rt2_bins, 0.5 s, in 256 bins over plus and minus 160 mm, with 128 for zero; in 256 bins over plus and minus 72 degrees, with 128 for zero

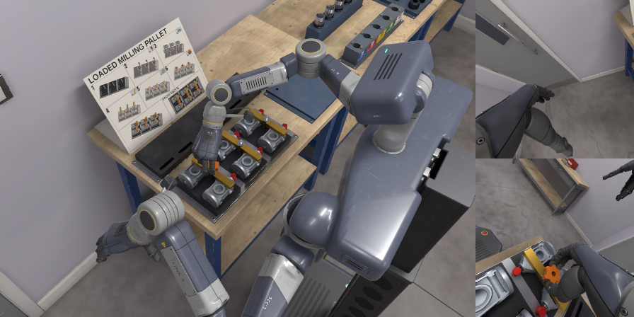R 471 38 100, 1 -1 -100, -31 95 -1, 27, tips 14 25 124, 24 68 125, 6 67 125, -10 40 61, -21 39 55. L 403 439 271, -13 7 -99, -93 -35 10, 96, tips 15 12 123, 21 -106 124, 4 -106 125, -13 -107 122, -28 -104 102. Base. Camera -4 662 1215, 31 -50 -81, -83 -56 3

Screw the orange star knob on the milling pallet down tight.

0 128 128 128 128 128 60 222 129 129 128 128 128 128 128 128 128 128 129 126 128 128 126 128 128 128 128 128 128 0 128 128 128 128 128 128 128 128 128 128 128 128 128 128 128 128 128 128
